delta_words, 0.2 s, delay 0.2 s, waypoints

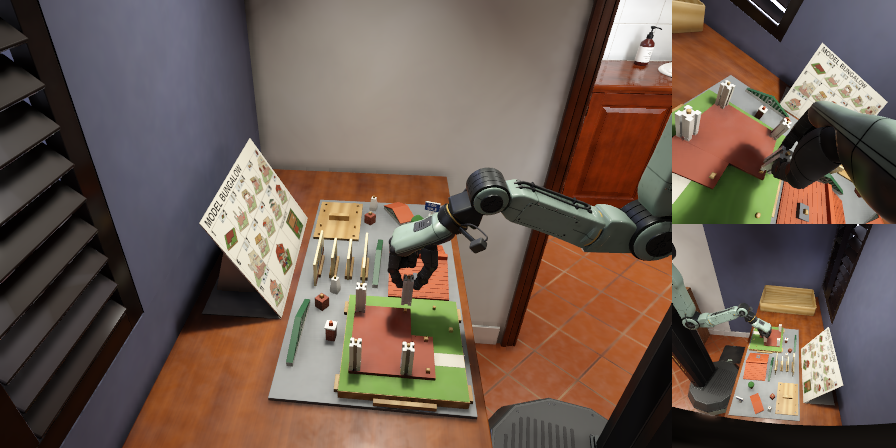R 146 676 761, -3 100 0, -98 -3 19, 6, tips 20 37 148, 21 71 150, 8 54 76, -13 51 67. Base. Camera 809, -1 57 82, 100 1 0

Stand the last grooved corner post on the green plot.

R right 1 down 15 away 1 cw 1 close 6t502514496i502486496m500500500r500500500 B501500500
